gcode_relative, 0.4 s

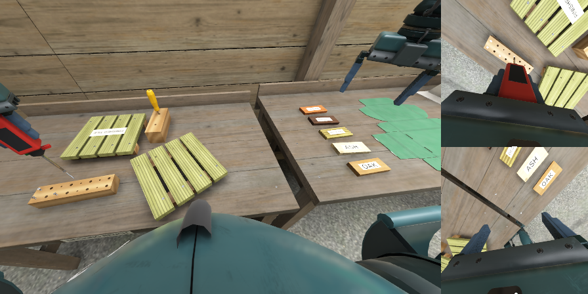R 421 -443 317, 1 1 -100, -64 -77 -1, 110. L 429 451 252, 2 1 -100, 48 -88 0, 42. Base. Camera 108 -9 503, 67 -8 -73, -12 -99 0

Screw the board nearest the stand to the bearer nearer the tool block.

T2 G91 G1 X22.2 Y-93.3 Z6.7 A-0.4 B0.4 C0.0 S31.8
